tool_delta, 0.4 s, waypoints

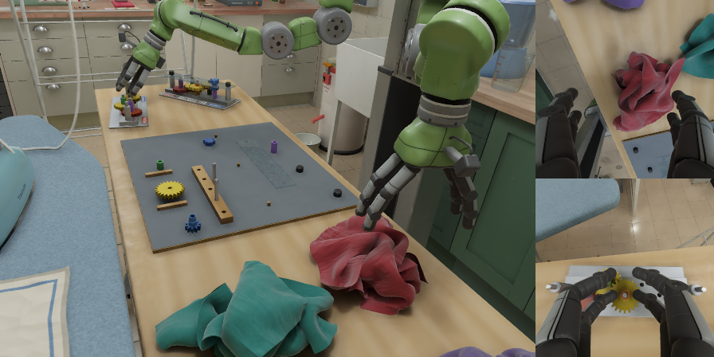R -401 380 1170, -55 81 -18, -32 0 95, 21, tips 18 -19 147, 18 19 147, -18 19 147, -18 -19 147. L 231 332 493, 0 100 0, -100 0 -9, 126, tips 18 74 147, 18 -74 147, -18 -74 147, -18 74 147. Base. Camera 454, 2 49 87, 100 -4 0

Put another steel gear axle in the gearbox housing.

R506500492501500499501t500500500i500501500m500500500r500500500 L500500500500500501500 B500500500
